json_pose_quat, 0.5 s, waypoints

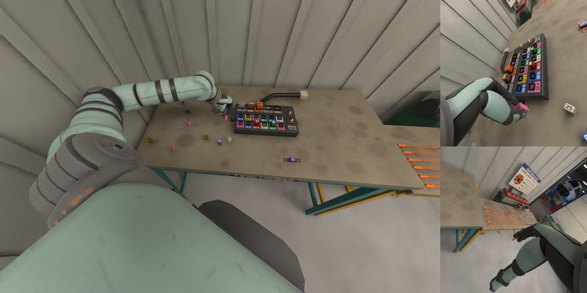R 357 -472 377, 0 0 -100, 91 -42 0, 81, tips 13 -10 103, 18 89 104, 3 90 105. L 474 306 108, -1 1 -100, -96 30 1, 3, tips 13 -26 104, 14 -45 106, 6 -37 54. Base. Camera 72 41 575, 44 33 -83, 57 -82 -2
{"right": {"position": [0.357, -0.472, 0.377], "rotation": [0.000, 0.843, 0.537, 0.000], "gripper": 0.081, "thumb": [0.013, -0.010, 0.103], "index": [0.018, 0.089, 0.104], "middle": [0.003, 0.090, 0.105]}, "left": {"position": [0.474, 0.306, 0.108], "rotation": [0.001, 0.593, -0.805, -0.004], "gripper": 0.003, "thumb": [0.013, -0.026, 0.104], "index": [0.014, -0.045, 0.106], "middle": [0.006, -0.037, 0.054]}, "base": [0.000, 0.000, 0.000]}

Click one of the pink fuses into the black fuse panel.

{"right": {"rotation": [0.000, 0.843, 0.537, 0.001]}, "left": {"position": [0.494, 0.281, 0.108], "rotation": [0.003, 0.729, -0.685, -0.003], "gripper": 0.000, "thumb": [0.015, -0.039, 0.100], "index": [0.016, -0.032, 0.100], "middle": [0.005, -0.037, 0.054]}}
